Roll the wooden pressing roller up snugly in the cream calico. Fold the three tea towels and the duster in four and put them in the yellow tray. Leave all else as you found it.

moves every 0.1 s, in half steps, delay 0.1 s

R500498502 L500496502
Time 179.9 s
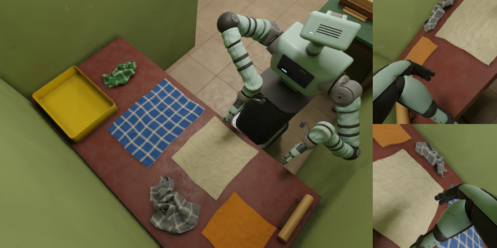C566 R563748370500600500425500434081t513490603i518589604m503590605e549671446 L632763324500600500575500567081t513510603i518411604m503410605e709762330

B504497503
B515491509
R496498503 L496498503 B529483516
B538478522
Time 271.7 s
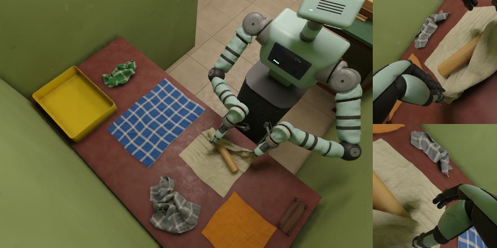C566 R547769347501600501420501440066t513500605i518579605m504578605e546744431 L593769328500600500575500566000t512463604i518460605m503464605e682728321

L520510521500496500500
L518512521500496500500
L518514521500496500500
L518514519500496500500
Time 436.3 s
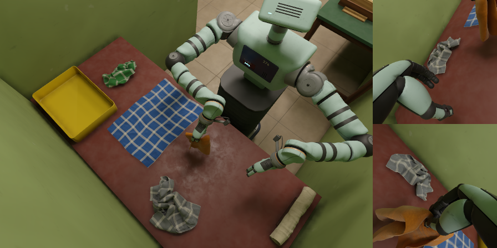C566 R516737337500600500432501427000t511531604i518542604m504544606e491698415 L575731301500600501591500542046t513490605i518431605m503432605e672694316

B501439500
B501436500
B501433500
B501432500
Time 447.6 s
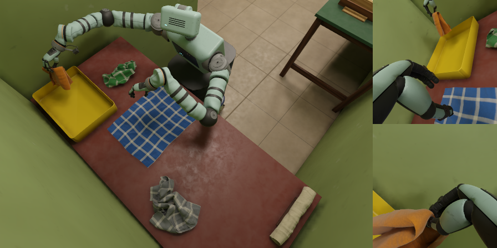C566 R332730426471591469438458434000t510532603i518542604m504545607e390727518 L445738395482598498598518508046t513490605i518431605m503432605e531735363

hold
hold
hold
hold
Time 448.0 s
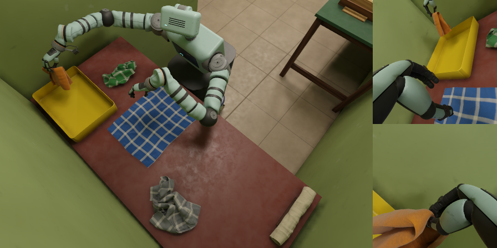C566 R332731426471591469438458434000t510532603i518542604m504545607e390727518 L445738395482598498598518508046t513490605i518431605m503432605e531735363

hold
hold
hold
hold
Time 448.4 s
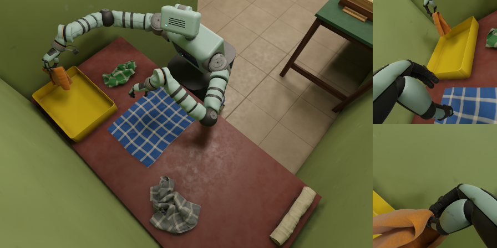C566 R332731426471591469438458434000t510532603i518542604m504545607e390727518 L445738394482598498598518508046t513490605i518431605m503432605e531735363

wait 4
R496500501
R489502498498500502500
R481506495497500505500
R475510494495500505500
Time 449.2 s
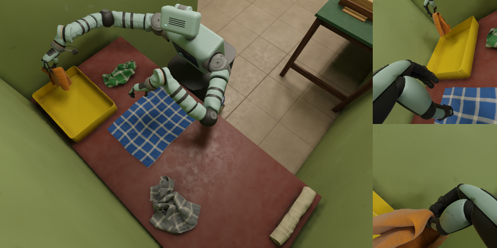C566 R330731426471590469438457434000t510532603i518542604m504545607e390727517 L445738395482598498598518508046t513490605i518431605m503432605e531735363

R468516491495500505500
R464518490495500507500
R466522490495500507500
R468524489495502505500
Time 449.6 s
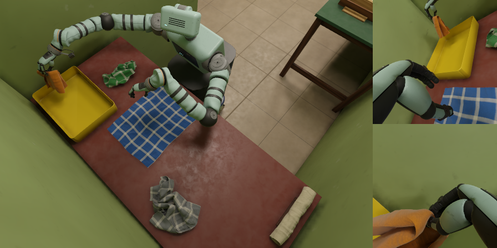C566 R322736424467588465440452436000t510532603i518542604m504545607e390731512 L445738394482598498598518508046t513490605i518431605m503432605e531735363

R471526487495502505500
R475528484495500507500
R475528484495500507500
R477530482493500505500
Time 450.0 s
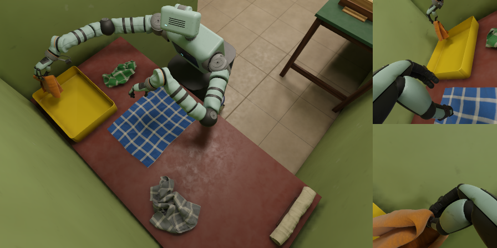C566 R315742421464585462442448438000t510532603i518542604m504545607e390734507 L445738395482598498598518508046t513490605i518431605m503432605e531735363

R478532481495500505500
R481532483495500505500
R485534486495500505500
R490538490497502505500
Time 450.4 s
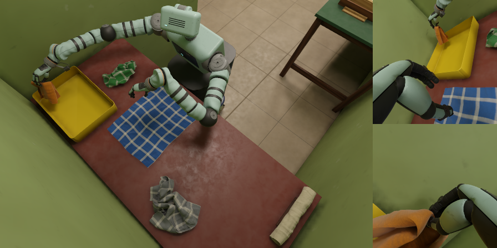C566 R309749416462582458444443440000t510532603i518542604m504545607e392738499 L445738394482598498598518508046t513490605i518431605m503432605e531735363

R497540496
R507540503
R514540508502500500500
R519536515504500497500i498479488
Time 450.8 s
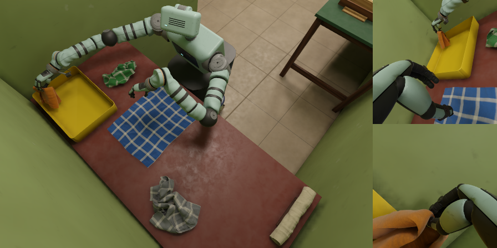C566 R307759414460581458444442441000t510532603i518542604m504545607e393743495 L445738394482598498598518508046t513490605i518431605m503432605e531735363

R526526524505500495500
R532516531507500493500
R536512534508500490500m500483490e492498548
R536512532508500490500
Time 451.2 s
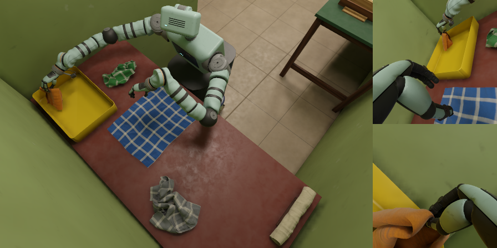C566 R312767420463585462442447438000t510532603i518542605m504545607e391746508 L445738395482598498598518508046t513490605i518431605m503432605e531735363

R531512529509498492500
R527510526509498492500
R522506519505500493500
R517502513503500495500
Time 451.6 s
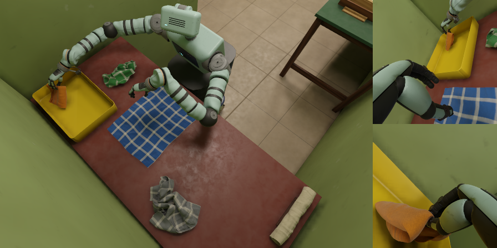C566 R318770426468589467440454435000t510532604i518542605m504545607e390745515 L445738395482598498598518508046t513490605i518431605m503432605e531735363

hold
R506496501
hold
hold
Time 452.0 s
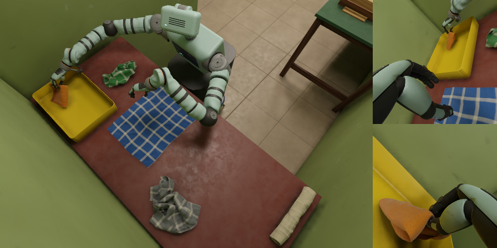C566 R319771427470590468439456435000t510532603i518542605m504545607e390745517 L445738395482598498598518508046t513490605i518431605m503432605e531735363

hold
hold
R507498505502500500500
R512502510504500497500
R519508515505500495500
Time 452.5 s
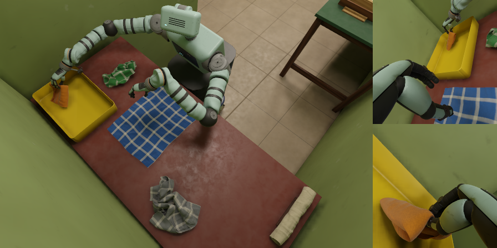C566 R320771428471590469438457434000t510532603i518542605m504545607e390745518 L445738394482598498598518508046t513490605i518431605m503432605e531735363

R522514521507500495500
R524518522507500493500
R524522522509500492500
R522526523509500492500
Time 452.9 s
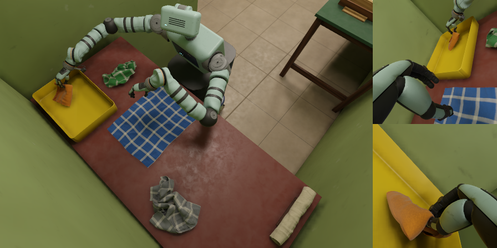C566 R325776433475593474436464432000t510532603i518542605m504545607e390745523 L445738395482598498598518508046t513490605i518431605m503432605e531735363

R522530519509500492500
R517530515509500492500
R512526510507500493500
R509520507505500495500
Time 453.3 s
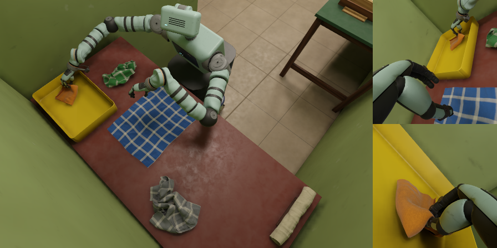C566 R328783436480596480434471430000t510532603i518542605m504545607e391745525 L445738395482598498598518508046t513490605i518431605m503432605e531735363

R507514503503500495500
R504504501502500498500
hold
hold
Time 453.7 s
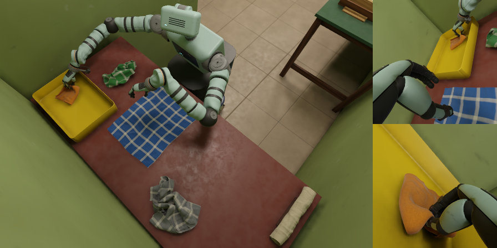C566 R328786437482597482434474430000t510532603i518542605m504545607e391746525 L445738395482598498598518508046t513490605i518431605m503432605e531735363

hold
hold
R500496500
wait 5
Rt506528486i499484491m500488493
Rt504508496i500501498m499502497
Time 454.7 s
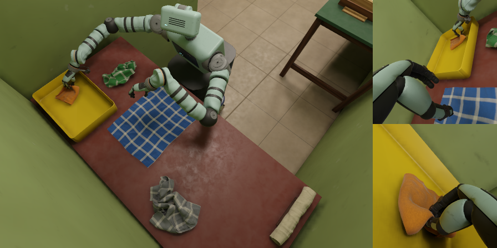C566 R328786437482597482434474430000t510532603i518542605m505545607e391746524 L445738395482598498598518508046t513490605i518431605m503432605e531735363

Rt503488501i500517501m498514499
Rt503482501i501521501m498518499
Rt502479501i500520500m499517499
Rt500489501i500509500m500508500
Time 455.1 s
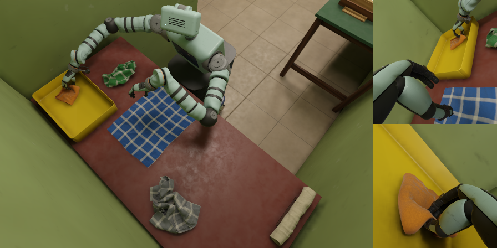C566 R328786437482597482434474430018t513525604i518555605m504556606e391746524 L445738395482598498598518508046t513490605i518431605m503432605e531735363

Rt500496500
hold
Rt500501500i500499500m500499500
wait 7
R507494503502500498500
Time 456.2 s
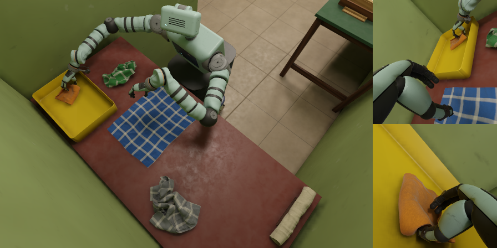C566 R328786437482597482434474430036t513515604i518564605m504564605e391746524 L445738395482598498598518508046t513490605i518431605m503432605e531735363

R511492506505500495500
R514484510510500490500
R517476513516500485500
R519462513517500483500
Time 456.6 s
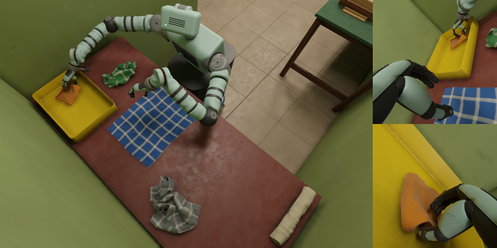C566 R330784439488598487433483428036t513515604i518564605m504564605e391745524 L445738395482598498598518508046t513490605i518431605m503432605e531735363

R518446511517500483500
R517438505514500487500
R518434497509500492500
R521434492504502497500
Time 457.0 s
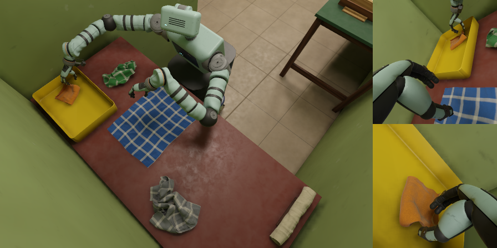C566 R334773441499600499431498427036t513515604i518564605m504564605e390738521 L445738395482598498598518508046t513490605i518431605m503432605e531735363

R522436488502504500500
R526438485502510500500
R529440481500514500500
R535444478500518500500
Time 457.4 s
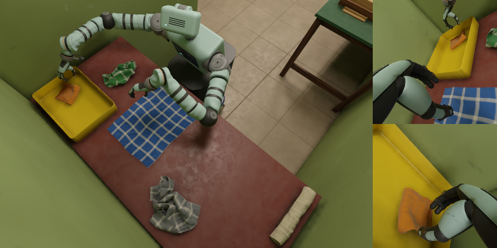C566 R339760438500600500427500431036t513515604i518564605m504564605e390732518 L445738395482598498598518508046t513490605i518431605m503432605e531735363

R540450475500520500500e501474473
R546456476500520500500e504472479
R551462479500520500500
R552468483500520500500
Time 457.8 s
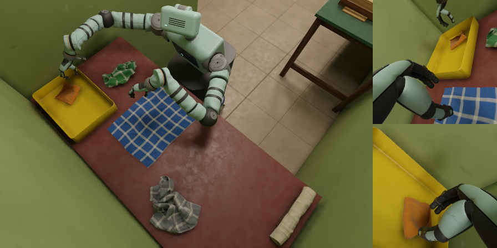C566 R347750432500600500418500443036t513515604i518564605m504564605e390726515 L445738394482598498598518508046t513490605i518431605m503432605e531735363

R550478485500518500500
R540484487500514500500
R529490491500510500500
R518494497500506498500
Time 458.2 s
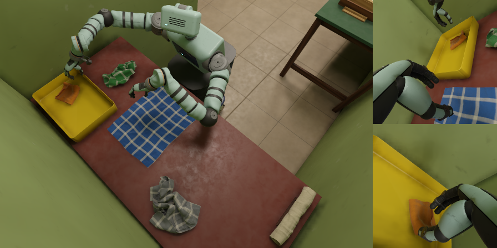C566 R357746429499600500411499454036t513515604i518564605m504564605e391722512 L445738394482598498598518508046t513490605i518431605m503432605e531735363

R508494501
R504496501500500500500
hold
hold
R502488502 L502490502e500490502
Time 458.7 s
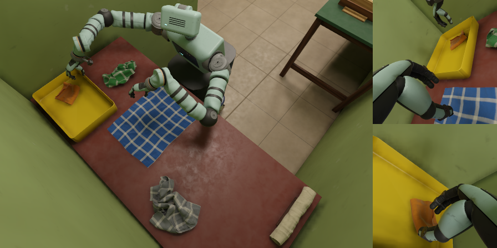C566 R358746429500600500411500455036t513515604i518564605m504564605e391721511 L445738394482598498598518508046t513490605i518431605m503432605e531735363

R505472503498500500500e505486493 L505474503e511464504
R507456503e509472494 L507458505e520442509
R507446505498500502500e513464492 L507448505e520434513
R505444503e514460489 L505446505498500500500e517434515
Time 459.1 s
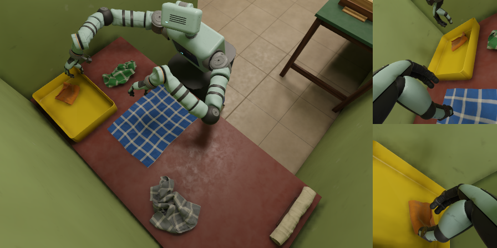C566 R359739429499600499411499455036t513515604i518564605m504564605e393715511 L446732395482598498598518508046t513490605i518431605m503432605e535722364

R502450502e514460487 L502452502e515442516
R500458500e514462489 L500458500e513452514
R500462500e514464489 L500462498e511456514
R502458500e514462489 L502458500e511452514
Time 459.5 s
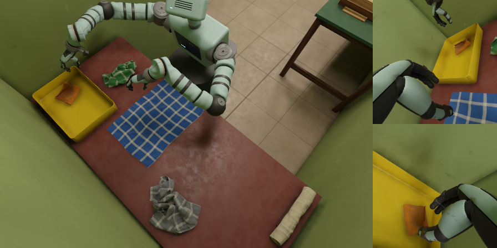C566 R359729429499600499411499455036t513515604i518564605m504564605e396708511 L446722395482598497598518508046t513490605i518431605m503432605e538712367

R504458499e514464489 L502458502e511454514
R502460502e514464489 L502460502e508456513
R502464502e514466489 L502462500e508458513
R502464500e514468485 L500462498e506458513
